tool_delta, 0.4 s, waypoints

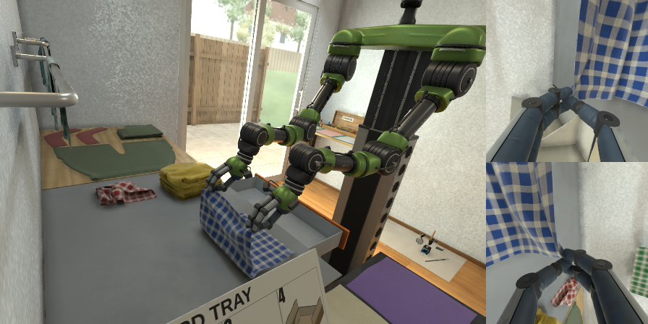R -61 398 759, -69 51 -51, -41 -86 -30, 0, tips 0 -1 143, 12 2 147, -12 -2 145. L 79 399 570, -69 51 -51, 41 86 30, 0, tips 0 3 144, 12 -1 147, -12 0 147. Base. Camera 1382, 4 36 93, 99 -12 0

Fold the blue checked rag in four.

R498488520503500499500t500528480i500474483m500479487 L502512520497500500500t500472481i500525484m500525485 B500500500
